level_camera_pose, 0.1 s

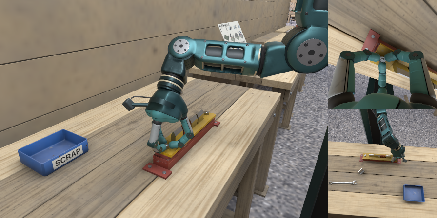R 8 342 537, 0 100 1, 53 0 85, 13, tips 0 -15 135, 13 7 135, -13 7 135. Base. Camera 389, 0 40 92, 100 -1 0
R502586384500600501553500585013t500500500i500500500m500500500 B500500500

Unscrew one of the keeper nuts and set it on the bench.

R502586384500600500510500599000t500501499i497498499m502498499
